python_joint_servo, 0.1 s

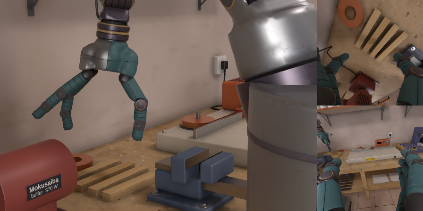R joints 35 64 19 77 44 75 -41, 748 -96 1130, 5 100 -7, 99 -6 -10, 202, tips 0 -119 232, 37 116 235, 0 116 235, -37 116 235. L joints 50 11 -29 135 -29 11 74, 95 669 1021, -8 14 -99, 55 -82 -16, 160, tips 0 99 233, 37 -164 207, 0 -89 235, -37 -164 207. Torso joints 238. Camera -805 -199 1334, 78 59 -21, 60 -80 -2
right.servo_j([0.618, 1.120, 0.338, 1.349, 0.774, 1.311, -0.711])
right.gripper.move(0.202)
right.move_thumb(0.000, -0.119, 0.232)
right.move_index(0.037, 0.116, 0.235)
right.move_middle(0.000, 0.116, 0.235)
right.move_ring(-0.037, 0.116, 0.235)
left.servo_j([0.871, 0.187, -0.515, 2.354, -0.502, 0.184, 1.293])
left.gripper.move(0.160)
left.move_thumb(0.000, 0.099, 0.233)
left.move_index(0.037, -0.164, 0.207)
left.move_middle(0.000, -0.089, 0.235)
left.move_ring(-0.037, -0.164, 0.207)
torso.move(0.238)

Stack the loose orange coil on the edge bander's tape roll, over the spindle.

right.servo_j([0.617, 1.121, 0.339, 1.348, 0.774, 1.313, -0.710])
left.servo_j([0.699, 0.262, -0.678, 2.343, -0.614, 0.105, 1.609])
left.gripper.move(0.150)
left.move_thumb(0.000, 0.092, 0.234)
left.move_index(0.037, -0.161, 0.209)
left.move_middle(0.000, -0.081, 0.236)
left.move_ring(-0.037, -0.161, 0.209)
